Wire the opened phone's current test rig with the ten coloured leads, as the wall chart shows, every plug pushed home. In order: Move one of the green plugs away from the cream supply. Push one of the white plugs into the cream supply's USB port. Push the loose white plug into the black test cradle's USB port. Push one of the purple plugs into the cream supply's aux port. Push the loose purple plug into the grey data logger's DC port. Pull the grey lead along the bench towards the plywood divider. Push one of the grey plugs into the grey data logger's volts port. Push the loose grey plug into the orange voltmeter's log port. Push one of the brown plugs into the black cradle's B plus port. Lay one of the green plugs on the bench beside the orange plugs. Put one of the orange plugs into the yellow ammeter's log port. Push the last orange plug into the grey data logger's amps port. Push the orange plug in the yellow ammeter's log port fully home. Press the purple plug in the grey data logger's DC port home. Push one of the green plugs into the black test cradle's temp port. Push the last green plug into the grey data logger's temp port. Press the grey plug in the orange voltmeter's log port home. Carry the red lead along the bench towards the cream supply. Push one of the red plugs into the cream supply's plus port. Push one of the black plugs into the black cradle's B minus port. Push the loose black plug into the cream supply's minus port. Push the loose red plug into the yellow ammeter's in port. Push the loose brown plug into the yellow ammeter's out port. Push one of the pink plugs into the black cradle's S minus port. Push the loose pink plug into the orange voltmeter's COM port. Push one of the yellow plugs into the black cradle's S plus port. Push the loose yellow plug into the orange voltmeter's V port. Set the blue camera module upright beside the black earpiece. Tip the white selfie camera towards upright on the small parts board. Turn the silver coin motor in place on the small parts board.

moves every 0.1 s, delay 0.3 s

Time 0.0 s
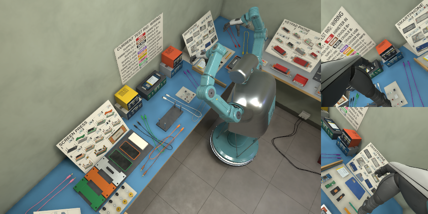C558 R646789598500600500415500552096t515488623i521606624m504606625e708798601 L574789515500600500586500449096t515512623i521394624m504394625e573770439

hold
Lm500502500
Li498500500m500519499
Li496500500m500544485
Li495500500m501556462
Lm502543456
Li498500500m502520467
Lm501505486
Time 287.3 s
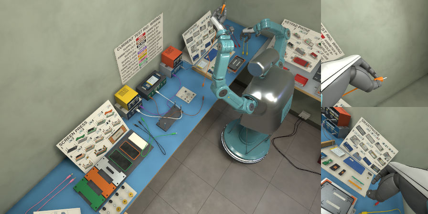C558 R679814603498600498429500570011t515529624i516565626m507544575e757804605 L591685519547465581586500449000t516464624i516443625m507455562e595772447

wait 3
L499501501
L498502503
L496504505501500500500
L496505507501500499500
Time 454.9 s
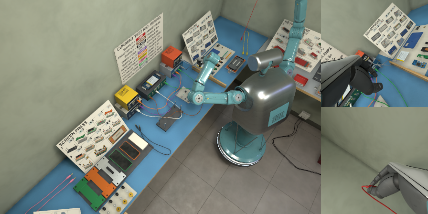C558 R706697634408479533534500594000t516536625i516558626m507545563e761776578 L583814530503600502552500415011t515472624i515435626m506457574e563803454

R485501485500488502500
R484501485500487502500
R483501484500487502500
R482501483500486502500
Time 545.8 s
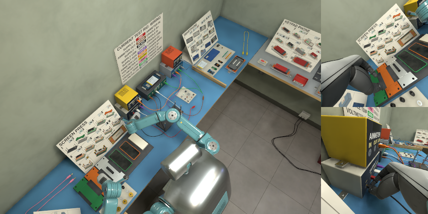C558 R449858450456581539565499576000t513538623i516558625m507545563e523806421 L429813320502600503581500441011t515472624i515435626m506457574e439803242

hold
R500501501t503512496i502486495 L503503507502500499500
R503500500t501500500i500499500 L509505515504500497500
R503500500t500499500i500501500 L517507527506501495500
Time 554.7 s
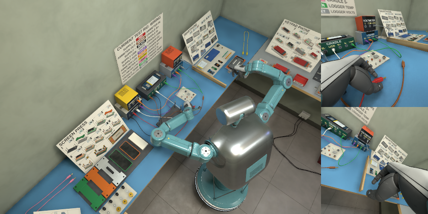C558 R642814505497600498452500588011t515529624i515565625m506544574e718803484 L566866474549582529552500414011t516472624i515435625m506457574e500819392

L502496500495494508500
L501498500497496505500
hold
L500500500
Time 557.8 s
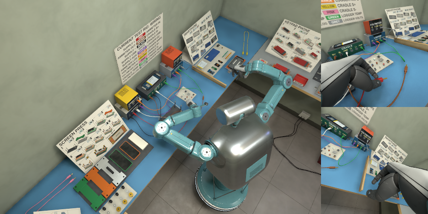C558 R642814505497600498452500588011t515529624i515565625m506544574e718803484 L568855471539587532564500423000t515462624i516441625m507455563e503809397

L498495497499502501500t501491497i502508497
L497489494499505503500t499504502i499496502m500501512
L495480489498510504500t500501502i500499502
L493473484497514506500e494481474
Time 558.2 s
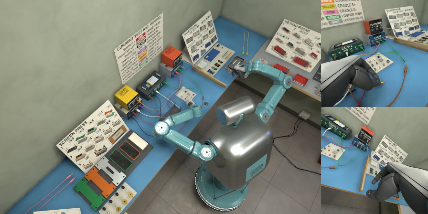C558 R642814505497600498452500588011t515529624i515565625m506544574e718803484 L567855471539587531563500423000t516457622i517447624m507455562e503809397

L489466479496516507500t500498500i500504500e494478467
L486463475495517508500i500505500
L489475481497512505500t501492497i501508497m500500499
L495491492t502485495i503514494m500500497
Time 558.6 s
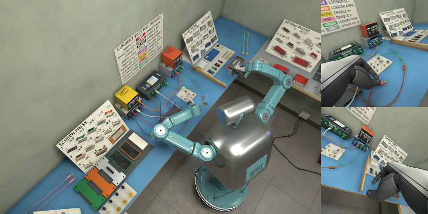C558 R642814505497600498452500588011t515529624i515565625m506544574e718803483 L565846465536590523551501414000t515459624i516445626m507456574e501802386

Lt500493498i501506498
Lt500495499i500503499m500500497
Lt500497499i500503499m500500497
L500504502501500499500t500499499i500501499m500500498
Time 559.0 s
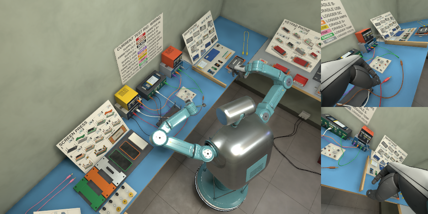C558 R642814505497600498452500588011t515529624i515565625m506544574e718803483 L561838459534593515538501408000t515457624i517447625m507456572e499800380

L499510505501499497500t501507500i500495500m500500501
L499516509502498494500t500514500i499488500m500500504
L499521512503497492500t500516500i499487500m500500505
L499524514504497492500t500511500
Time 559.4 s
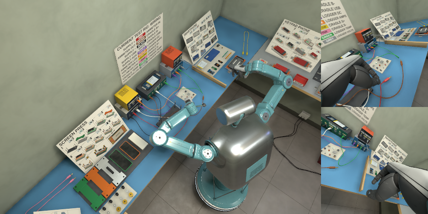C558 R642814505497600498452500588011t515529624i515565625m506544574e718803483 L561839459535593515538501408000t515458624i516446626m507456569e499801380

L498525514504497492500
L498526514504497491500
L499526514504497491500
L500522512504497492500
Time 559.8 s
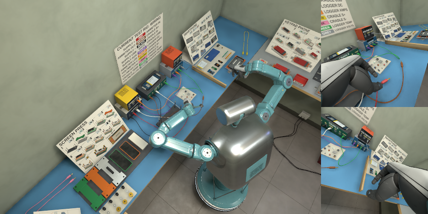C558 R642814505497600498452500588011t515529624i515565625m506544574e718803483 L561847465544588521542501409013t515473624i516433625m507456574e497810381

L500518510503498494500e499515502
L499512506502499496500e499508499
hold
hold
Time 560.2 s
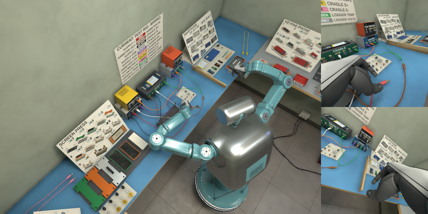C558 R642814505497600498452500588011t515529624i515565625m506544574e718803483 L561857470553580527546500411014t515474624i516432625m507456575e496819382

hold
L499500500500499500500
L502501502499497502500
L505502503498495504500
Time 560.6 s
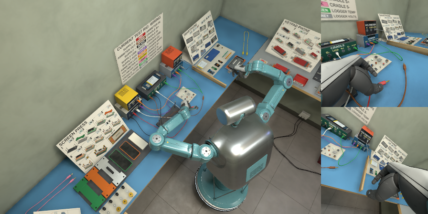C558 R642814505497600498452500588011t515529624i515565625m506544574e718803483 L561859471554579528546500411014t515474624i516432625m507456575e496819382

L508503504497494506500
L509504504496494507500
L507508503496495506500
L504510502498497504500
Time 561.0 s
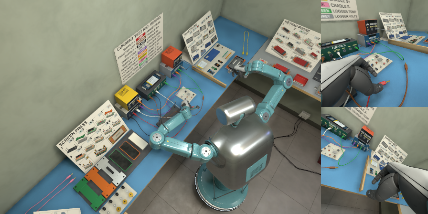C558 R642814505497600498452500588011t515529624i515565625m506544574e718803483 L562860472549582529551500414014t515474624i516432625m507456575e498818388

L502511500
L501510500
hold
L500502500
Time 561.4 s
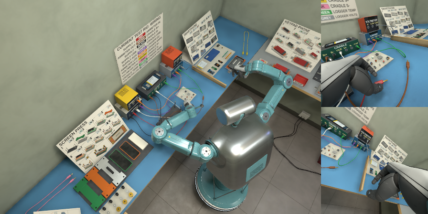C558 R642814505497600498452500588011t515529624i515565625m506544574e718803483 L564864474542586528556500417014t515474624i516432625m507456575e501818394

hold
L500500500
hold
hold
hold
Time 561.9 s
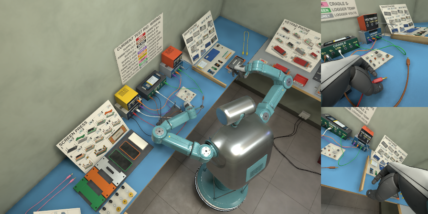C558 R642814505497600498452500588011t515529624i515565625m506544574e718803483 L564866474541586528555501417014t515474624i516432625m507456575e501820394

hold
L501500500499499500500
hold
L500499501500500500500
hold
Lt500495500i500504500
L500499499
Li500504500
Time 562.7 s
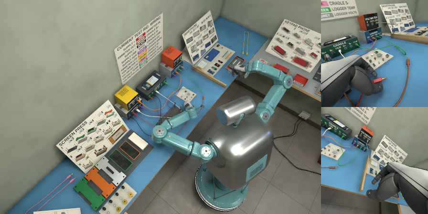C558 R642814505497600498452500588011t515529624i515565625m506544574e718803483 L565866474541587528556500417014t515474624i516432625m507456575e501819395

Lt500496500i500504500
L499500500t500497500i500504500
Lt500497500i500505500
Lt499496500i500505500
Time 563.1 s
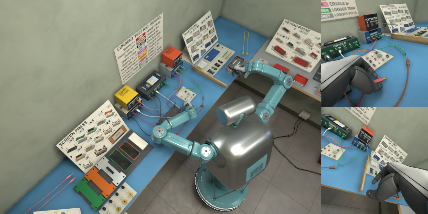C558 R642814505497600498452500588011t515529624i515565625m506544574e718803483 L565865473541587528556500417008t515469624i516436626m507456575e501819394

Li500505500
Lt500496500i501505500
Lt501497499i501505498m500500499
L501497500500500499500t501490496i502511495m500500497
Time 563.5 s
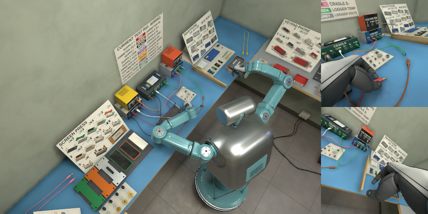C558 R642814505497600498452500588011t515529624i515565625m506544574e718803483 L564865473541587528556500417002t515466624i516441626m507456575e501819394

L503492500501499498500t502483493i503517492
L504487501503499497500t502482493m500500497
L504484501503499496500t501491497i502508497m500500497
L504483501503498495500t501491497i501509497m500500497
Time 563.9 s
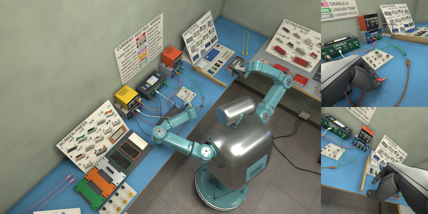C558 R642814505497600498452500588011t515529624i515565625m506544574e718803483 L565864474542586529556500417000t516459622i517450623m507456572e501819394

L504484500503498496500t500505503i499494503m500501504
L503489500502499497500t500501502i499498502
Lt500499502i500500502
Lt500496500i500503500
